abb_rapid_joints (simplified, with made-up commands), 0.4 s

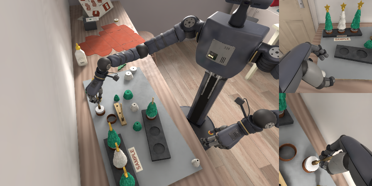R joints 52 37 -26 64 46 -69 -1, 701 -390 125, 1 0 -100, 100 8 1, 1, tips 15 36 125, 24 50 125, 7 53 126, -10 41 63, -21 40 57. L joints 68 69 -71 119 71 -45 57, 519 190 199, -1 -50 -87, -100 9 -4, 56, tips 15 -11 124, 24 -82 126, 7 -82 126, -10 -40 65, -21 -39 60. Torso joints 764. Base. Camera 986 184 883, -49 -43 -75, -67 74 1
T_ROB_R: MoveAbsJ [52.5,37.2,-26.3,64.4,46.1,-68.8,-1.1], v10, fine, tool0;
T_ROB_R: g_MoveTo 0.6;
T_ROB_R: Set_thumb [15.4,35.8,124.5];
T_ROB_R: Set_index [23.7,50.3,125.2];
T_ROB_R: Set_middle [6.7,52.6,125.7];
T_ROB_R: Set_ring [-9.6,40.9,63.3];
T_ROB_R: Set_little [-20.9,39.6,57.1];
T_ROB_L: MoveAbsJ [67.8,69.2,-71.1,118.8,71.1,-45.1,57.4], v10, fine, tool0;
T_ROB_L: g_MoveTo 55.6;
T_ROB_L: Set_thumb [14.9,-11.4,123.9];
T_ROB_L: Set_index [23.9,-82.1,125.6];
T_ROB_L: Set_middle [6.5,-82.0,125.7];
T_ROB_L: Set_ring [-9.5,-40.3,65.5];
T_ROB_L: Set_little [-21.0,-39.3,59.5];
Set_torso [764.1];
Set_base [0.0,0.0,0.0];

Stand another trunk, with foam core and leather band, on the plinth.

T_ROB_R: MoveAbsJ [50.7,36.1,-26.5,61.8,45.7,-65.2,-2.3], v60, fine, tool0;
T_ROB_R: g_MoveTo 0.0;
T_ROB_R: Set_thumb [15.5,38.6,123.8];
T_ROB_R: Set_index [23.3,50.3,125.5];
T_ROB_R: Set_middle [6.5,51.5,124.8];
T_ROB_R: Set_ring [-9.7,41.1,63.1];
T_ROB_R: Set_little [-20.5,39.6,57.0];
T_ROB_L: MoveAbsJ [67.9,68.7,-71.2,118.3,71.1,-45.3,57.3], v10, fine, tool0;
T_ROB_L: Set_index [23.9,-82.2,125.6];
T_ROB_L: Set_middle [6.5,-82.1,125.7];
T_ROB_L: Set_little [-21.6,-39.3,59.7];
